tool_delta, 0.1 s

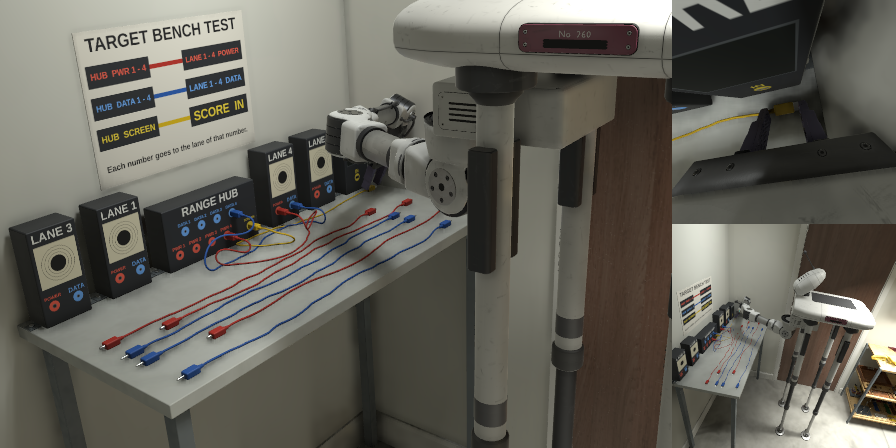R 58 574 1846, -34 90 28, 64 0 77, 40. Base. Camera 1450, -2 35 94, 100 7 0

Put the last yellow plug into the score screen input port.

R497501504501500501460 B500500500
